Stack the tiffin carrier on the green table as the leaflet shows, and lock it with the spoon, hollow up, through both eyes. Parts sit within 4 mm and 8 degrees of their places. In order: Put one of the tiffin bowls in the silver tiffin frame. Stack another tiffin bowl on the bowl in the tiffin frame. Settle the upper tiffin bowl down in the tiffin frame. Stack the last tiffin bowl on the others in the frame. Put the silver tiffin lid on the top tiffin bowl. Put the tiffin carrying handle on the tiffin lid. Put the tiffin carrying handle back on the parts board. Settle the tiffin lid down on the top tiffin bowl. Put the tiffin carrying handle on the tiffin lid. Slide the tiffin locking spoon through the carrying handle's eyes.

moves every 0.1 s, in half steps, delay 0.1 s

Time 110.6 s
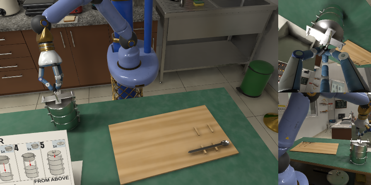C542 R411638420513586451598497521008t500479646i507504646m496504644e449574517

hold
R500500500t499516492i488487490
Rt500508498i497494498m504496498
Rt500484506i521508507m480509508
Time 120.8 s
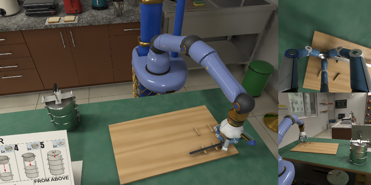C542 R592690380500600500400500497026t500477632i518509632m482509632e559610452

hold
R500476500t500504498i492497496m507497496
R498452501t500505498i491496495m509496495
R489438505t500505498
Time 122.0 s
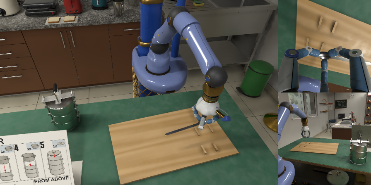C542 R561668394501600499400501497025t500478632i518509633m483509632e541582470

R401476544
R403478543503502501500
R403478543
R403478542
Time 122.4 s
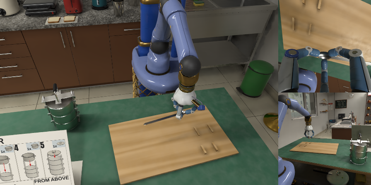C542 R540664404501600500400501498025t500478632i518509633m483509632e533574481

R403478542
R403478543
R403478543
R403478543500502500500
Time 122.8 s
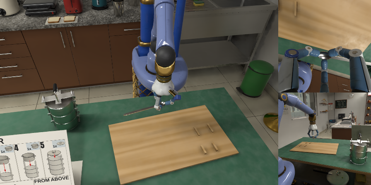C542 R518659414501600500400501499025t500478632i518509633m483509632e527570490

R403478543
R403478543
R403478542503500501500i489497494
R408482539
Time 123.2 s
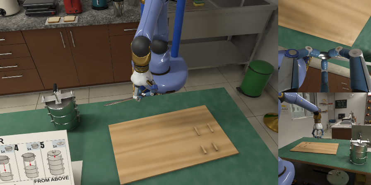C542 R497654424502600500400502499025t500478632i518509633m482509632e523568496

R414486537
R420490536502500499500
R429494532
R441498525e478502505
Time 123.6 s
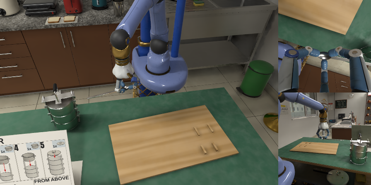C542 R479652432503600501400503499025t500478632i517509633m482509633e519568498

R460500517500502500500
R478500509
R494500502
hold
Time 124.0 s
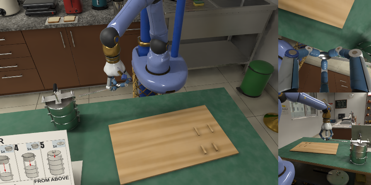C542 R474652435503600501400503500025t500478632i517509633m482509633e517568498

hold
R498498501499500507500
R496496502498500510500
R498494501499500507500
hold
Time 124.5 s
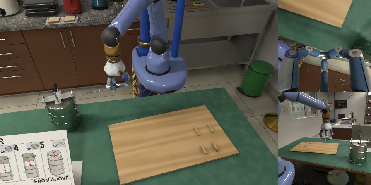C542 R473651435499600500400499500025t500478632i517509633m482509633e518567500

hold
hold
R488496503t500504498i489497493m510495494
R476494506
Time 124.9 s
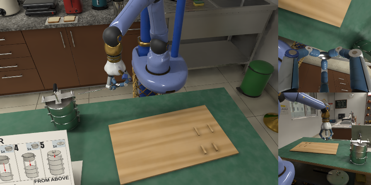C542 R472651435498600500400498500025t500478632i517509633m482509633e518567499

R475496502
R478498499
R481502497
R483504496
